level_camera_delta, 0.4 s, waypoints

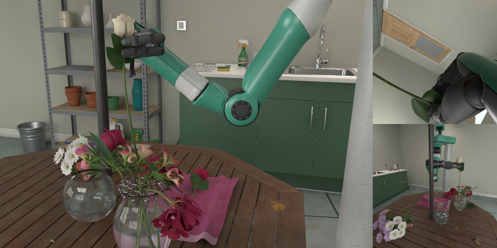R -135 64 833, -42 2 -91, 90 -10 -42, 0, tips 22 47 153, 30 65 154, 6 70 155. Camera 1299, 0 27 96, 100 0 0

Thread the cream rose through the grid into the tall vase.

R504533497500500500500t500508498i499492497m500497499
